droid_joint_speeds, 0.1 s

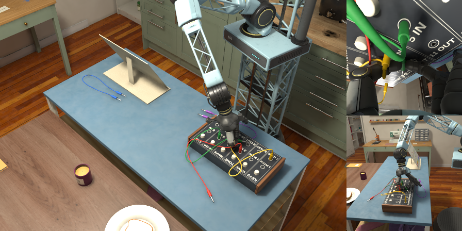R joints 6 60 54 112 -41 36 -155, 494 414 69, -25 27 -93, -75 -67 1, 5, tips 0 -17 158, 30 112 167, 0 11 160, -30 113 166. Torso joints 592. Base. Camera 1332 1197 1325, -38 -60 -70, -84 54 0

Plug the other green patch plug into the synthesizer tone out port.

[0.06, -0.09, 0.10, 0.03, 0.07, 0.08, -0.01, 1.00, 0.000, 0.011, -0.010, 0.000, 0.000, 0.000, 0.000, -0.020, -0.010, 0.000, -0.015, 0.012, 0.001, 0.000, 0.000, 0.00]
